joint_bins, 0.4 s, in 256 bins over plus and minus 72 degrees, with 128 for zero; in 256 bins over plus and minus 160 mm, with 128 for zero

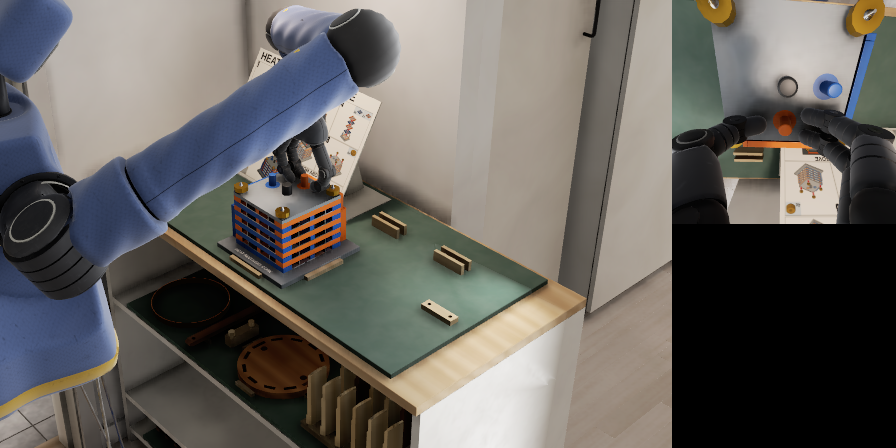R joints 120 12 -109 107 -68 25 81, 665 100 163, -1 3 -100, -24 97 3, 41, tips 0 -33 166, 15 30 168, -15 31 168. Torso joints 610. Camera -184 -1652 1247, 40 75 -52, 89 -46 0

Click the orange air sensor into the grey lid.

128 128 128 128 128 129 128 107 128 126 127 128 131 128 128 131 128 128
